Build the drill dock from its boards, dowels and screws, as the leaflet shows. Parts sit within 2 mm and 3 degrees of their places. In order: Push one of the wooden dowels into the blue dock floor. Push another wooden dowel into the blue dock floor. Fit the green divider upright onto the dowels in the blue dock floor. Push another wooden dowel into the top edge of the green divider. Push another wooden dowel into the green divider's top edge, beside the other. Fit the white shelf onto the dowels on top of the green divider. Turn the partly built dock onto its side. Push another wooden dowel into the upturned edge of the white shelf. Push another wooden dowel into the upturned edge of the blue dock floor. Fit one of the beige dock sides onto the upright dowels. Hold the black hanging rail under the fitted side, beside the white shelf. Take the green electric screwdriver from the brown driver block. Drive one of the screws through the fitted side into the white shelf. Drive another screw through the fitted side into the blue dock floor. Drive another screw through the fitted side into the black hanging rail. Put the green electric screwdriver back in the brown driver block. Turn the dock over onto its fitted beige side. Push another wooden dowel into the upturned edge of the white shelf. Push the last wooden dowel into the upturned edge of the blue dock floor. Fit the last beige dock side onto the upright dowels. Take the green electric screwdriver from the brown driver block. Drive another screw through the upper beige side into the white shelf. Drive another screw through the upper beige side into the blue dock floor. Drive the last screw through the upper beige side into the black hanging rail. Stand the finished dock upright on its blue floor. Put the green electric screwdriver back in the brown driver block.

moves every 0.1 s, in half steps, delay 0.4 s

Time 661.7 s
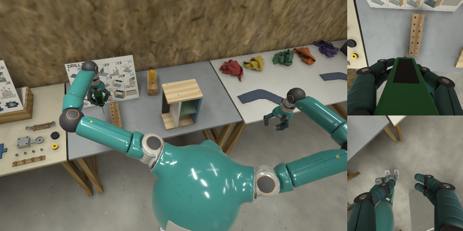C554 R642728409501600501596499473040t500471645i512528646m488528647e671664339 L414742449501600500596499528035t500526645i512474646m488474646e413683375

R502524507517514526500 L519514563
R502536513520518531500 L524524578
R502538515523520534500 L523526585
R504532517524520533500 L522526584501500501500
R505528518526522531500 L521524578
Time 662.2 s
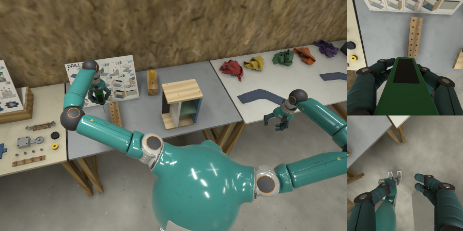C554 R642729409495600506595506470040t500471645i512528646m488528647e673666336 L415742453501600501596499528035t500526645i512474646m488474646e414683378

R507526517526522528500 L520526571
R508522518523522526500 L514530550
R509518516521520521500 L507534528
R508512512518518519500 L502534510
R506508511514516515500 L500528503
